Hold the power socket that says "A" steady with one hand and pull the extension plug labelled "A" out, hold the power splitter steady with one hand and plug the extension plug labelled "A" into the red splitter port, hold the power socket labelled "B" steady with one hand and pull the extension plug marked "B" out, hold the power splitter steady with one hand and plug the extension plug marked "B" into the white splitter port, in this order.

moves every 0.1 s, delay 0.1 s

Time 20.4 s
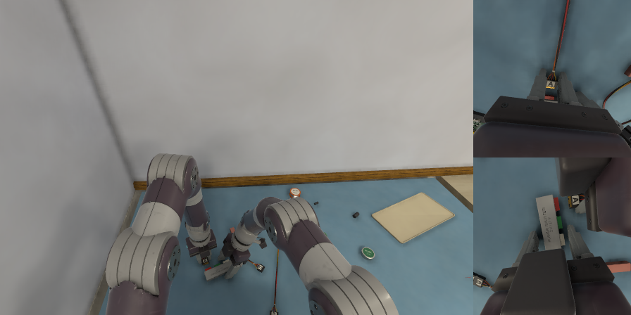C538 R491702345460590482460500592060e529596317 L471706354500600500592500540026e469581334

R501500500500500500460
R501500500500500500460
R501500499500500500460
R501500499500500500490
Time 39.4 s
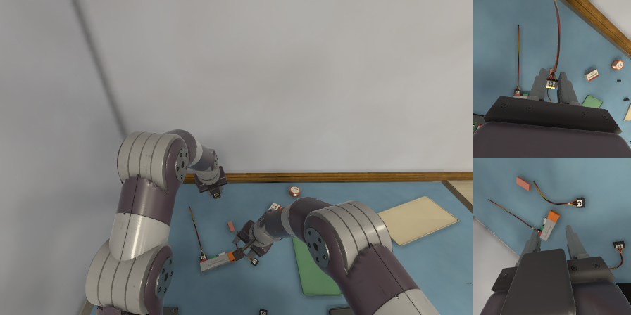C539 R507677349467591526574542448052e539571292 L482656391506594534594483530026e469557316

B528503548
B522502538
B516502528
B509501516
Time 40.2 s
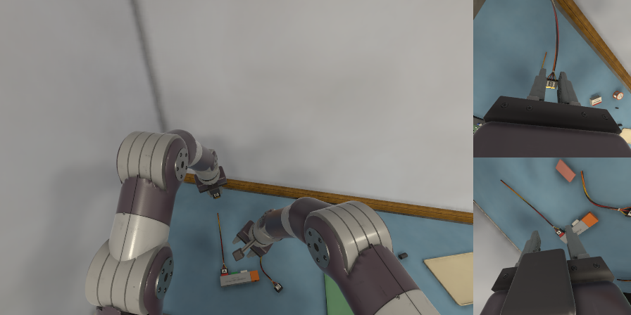C539 R507676349467591526574542448052e540571292 L482655391506594534594483530026e470557317

hold
hold
hold
hold
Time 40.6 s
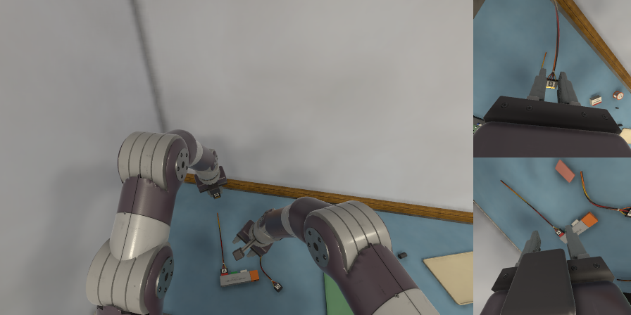C539 R507677350467591526574542448052e539571293 L482656391506594534594483530026e470557317

hold
hold
hold
hold
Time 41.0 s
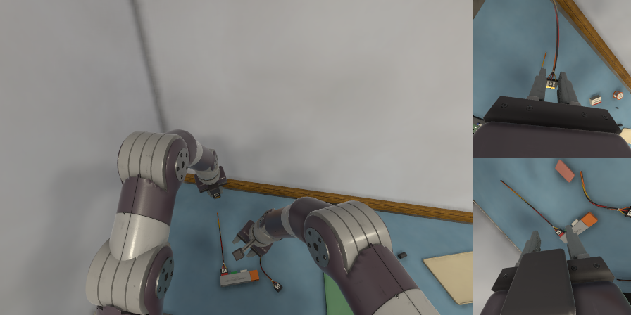C538 R507677350467591526574542448052e539571293 L482656391506594534594483530026e470557317

R505502497498503501500 L511501494499501500500
R511505495494506502500 L523505487498503500500
R520509492488513505500 L531513478495504500500
R527513489483519508500 L534521469492505500500
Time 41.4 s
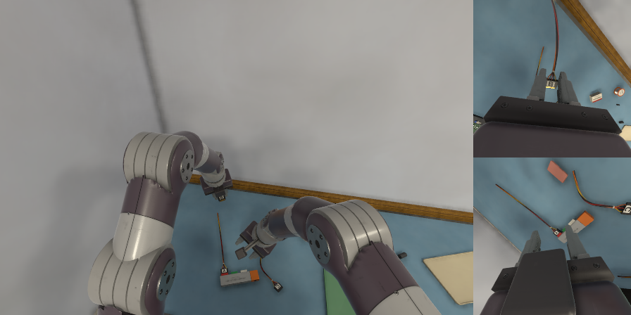C538 R510678349467592522570540440052e541572294 L488657388507595532595484528026e472557317

R528515487480521509500 L531528464490506501500
R525514486479521508500 L526531462490506502500
R520512487480520507500 L520533461489505503500
R516511488481519507500 L515536461489504503500
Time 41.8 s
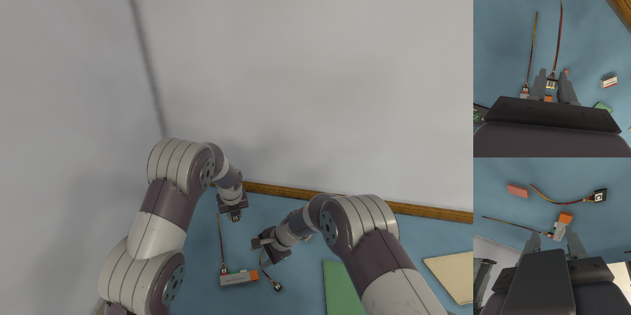C538 R521685343459591506541524412052e547575300 L501670372506598517597490522026e480560317

R511510490482516507500 L511538464489504504500
R507510492484513507500 L509540468491504504500
R502509494489508505500 L505536478494503502500
R499508495494504503500 L502528487496501501500
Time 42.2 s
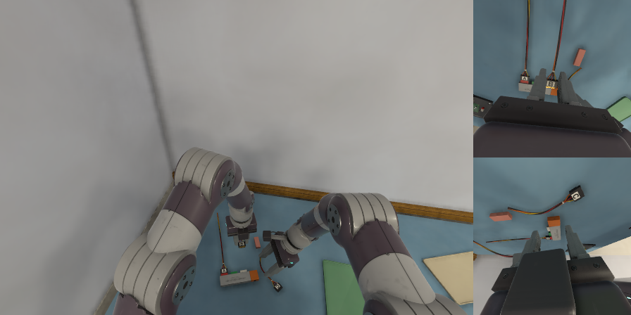C538 R525689340450586493519503402052e554580307 L505687358500600502599499517026e488569321

R498504496497502502500 L500515493
hold
hold
hold
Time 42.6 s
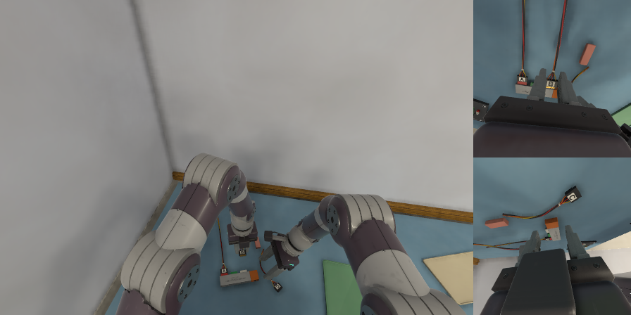C538 R525691339447585491516500401052e555583309 L506693356500600500599500517026e490574324

L500499500
hold
R499500500 L499499500
L499499500
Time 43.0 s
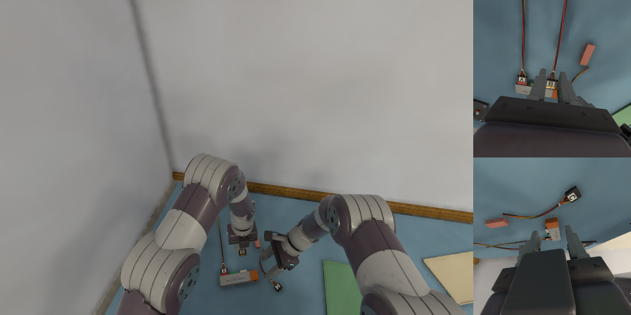C538 R525691339447585491516500401052e555583309 L506693356500600500599500517026e490574324

R499499499
hold
hold
R494505498500500502500 L500507496
R488511497500500504500 L500515493
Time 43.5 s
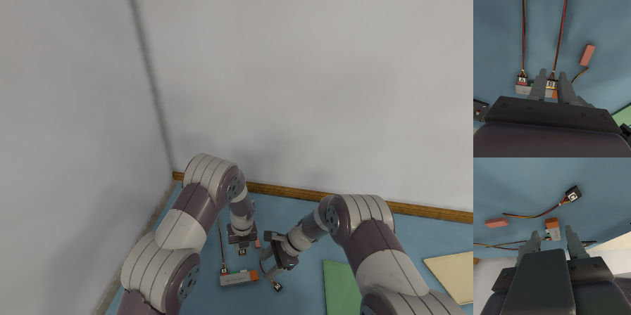C538 R524691339447584491516500401052e555583309 L506693356500600500599500517026e490574324

R485515496499500505500 L499520492
R485515496499500505500 L499521492
R490514496500500504500 L500518494
R497510498 L500513497
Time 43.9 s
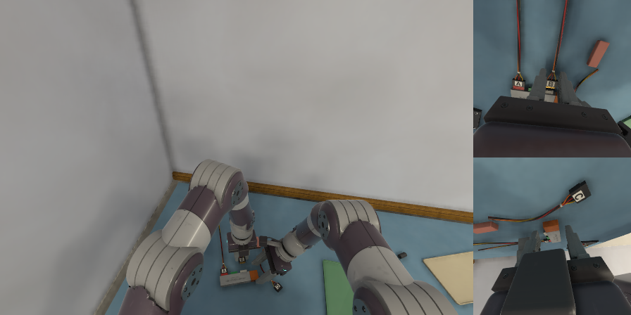C539 R518698338442580490517500401052e553590311 L505702353500600500599500517026e492580326

R500507499 L500509499
R500506499 L500507499
hold
L499502499
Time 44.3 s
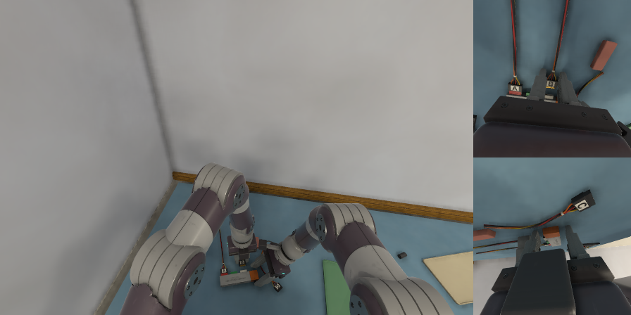C538 R518701338441580490517500401052e553594312 L506706353500600500599500517026e493583328

hold
R500499500500500500460
R500499500500500500460
R500500499500500500460
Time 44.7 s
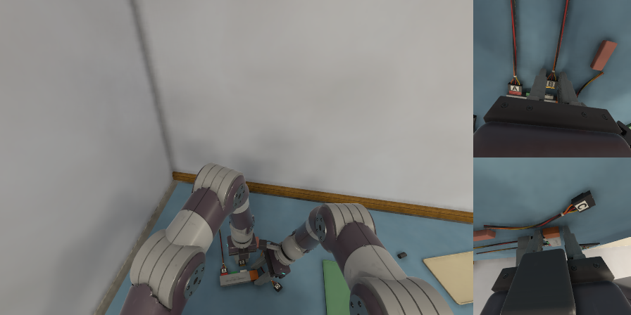C538 R518701338441580490516500401031e553594313 L505706353500600500599500517026e493583328

R500500499500500500490
R499499499500500499490
R499499499500500499490
R500500499500500500500
hold
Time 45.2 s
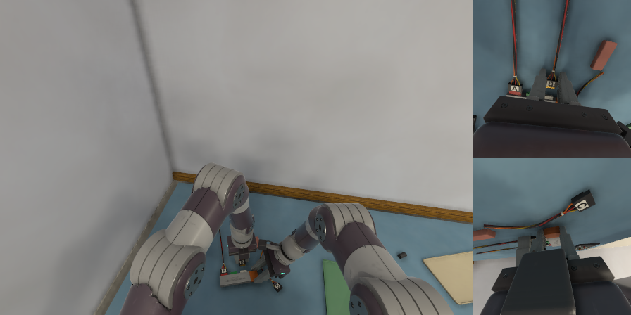C538 R518701338441580490516500401031e553594313 L505706353500600500599500517026e493583328

hold
hold
hold
L499499497
L499497496
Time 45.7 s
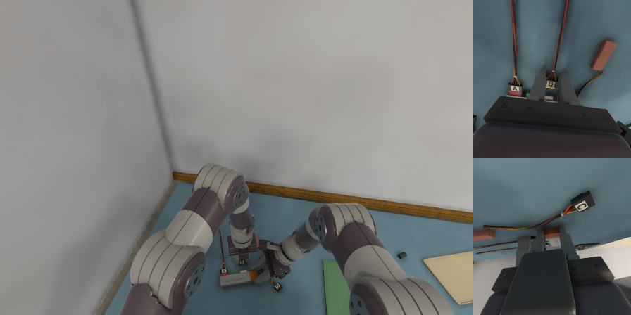C538 R518701338441580490516500401031e553594313 L506706353500600500599500517026e493583328

L500497494
L501497493
L501498493
L501499494500501500500
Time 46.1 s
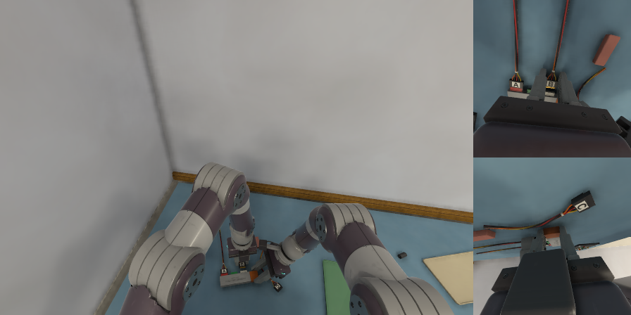C538 R518701338441580490517500401031e553594312 L506705351500600500599500517026e493582327

hold
hold
L500499499
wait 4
L499500498
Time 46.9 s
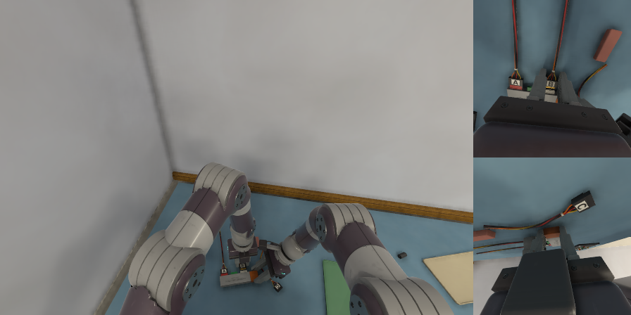C538 R518701338441580490517500401031e553594312 L506705349500600500599500516026e494582326

hold
L500499499
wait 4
L501499499
L501499497
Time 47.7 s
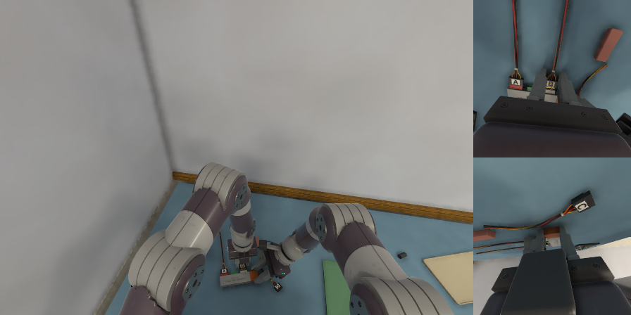C538 R518701338441580490517500401031e553594312 L506705349500600500599500516026e494582326

R499500500500501500500 L501499495
R499500502500502500500 L501500493
R499499503500503500500 L501500492
R499500505 L501500491
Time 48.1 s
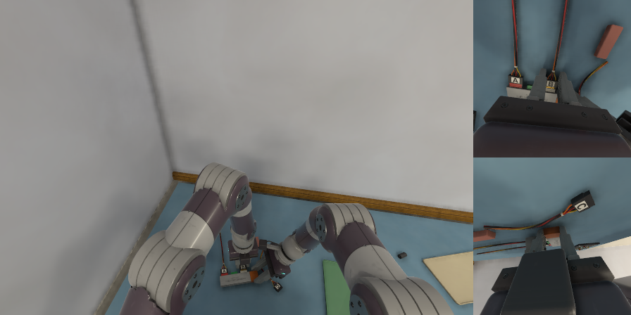C538 R518701338441580490516499401031e553594312 L506705348500600501599500516026e495581325

R498500506501504500500 L501500490
R498500507 L501500490
R498500508502504500500
hold
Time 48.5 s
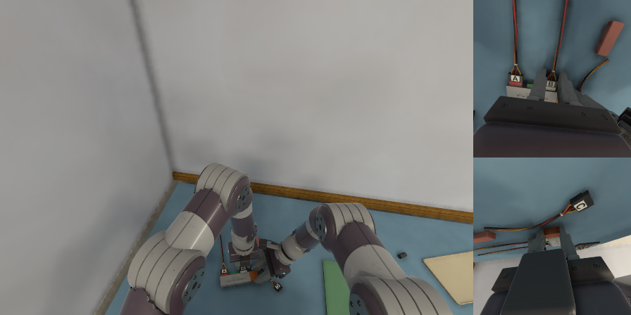C538 R518701338441580489515498401031e553594313 L507705347500600502599500516026e495581325

hold
R498500505503503500500 L500500494
R498500503503501500500 L500500497
R499499500502499500500 L500500499
R499499498501497500500 L500500500
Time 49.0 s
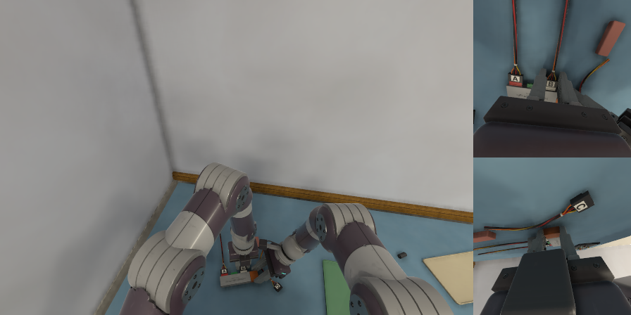C538 R518701338441580490516499401031e553594313 L506705347500600501599500516026e495581325

L499500500
hold
L500500500
hold
hold
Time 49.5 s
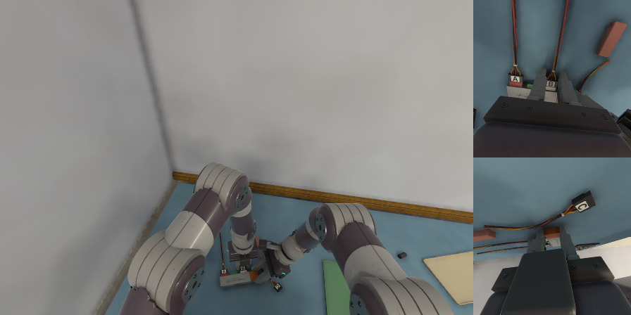C538 R518701338441580490517500401031e553594312 L506705347500600500599500516026e494581325

R499499498500499500500
R499499499500500500510 L500500499501500500510
R499499499500500500506 L500500499501500500505
hold
hold
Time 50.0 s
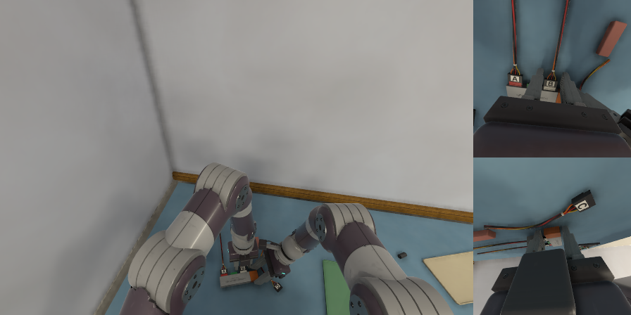C538 R518701338441580490516500401037e553594312 L506705347500600500599500516034e495581325

R500499499 L500498499
R500493499 L500492499
R500485499 L500485499
R500482498 L499482498
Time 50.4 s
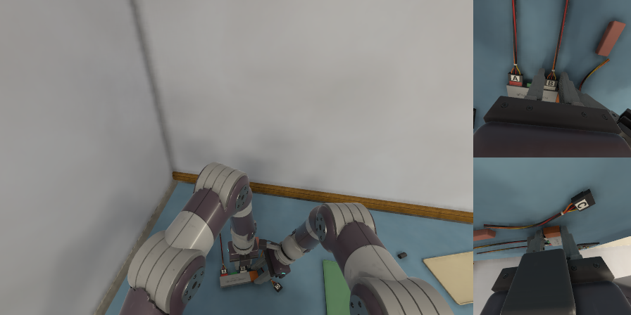C539 R518700338441580490517500401037e553593312 L506704347500600500599500516031e494580324

R501481497500500500507 L497481497500500500507
R504476493 L494477495
R508471488500500500514 L490472492500500500514
R513468481 L483469487
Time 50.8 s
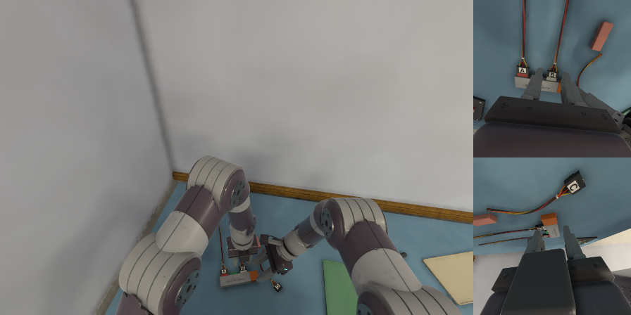C539 R519691336441580490516500401044e554585309 L505695346500600501599500516038e492573321

R518467475 L478468482
R521469470 L474469479
R523472468 L472472478
R521476469 L473477479
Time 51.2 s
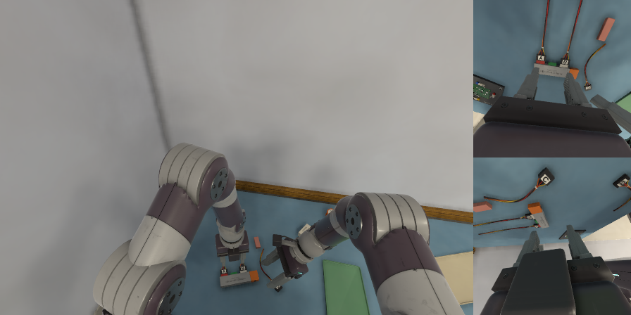C538 R526678327441580491516501401057e558572299 L497682340500600501599499516051e484560313

R518481473 L477482482
R511489483 L486490489
L495497496
hold
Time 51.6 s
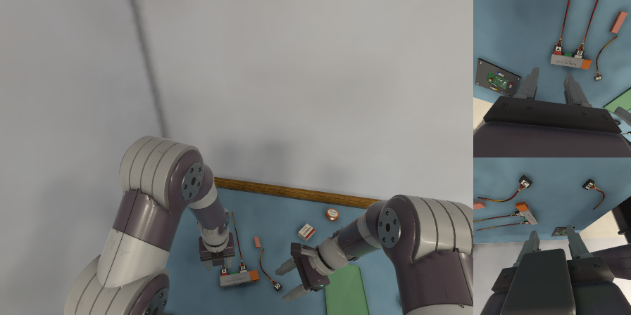C538 R534670317441580491516501401057e562564290 L488674333501600501599499516051e477552306

R500500500
hold
hold
hold
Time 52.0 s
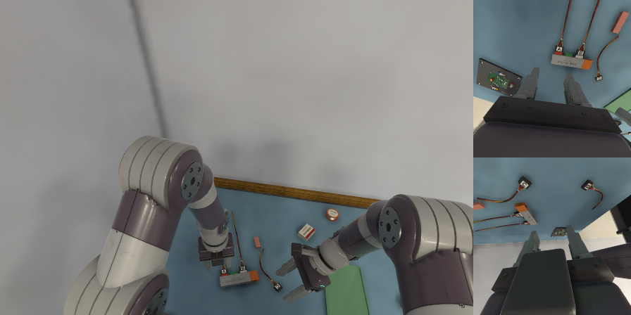C538 R534670316441580490516500401057e562564290 L487674333500600500599500516051e477552305

hold
hold
hold
hold
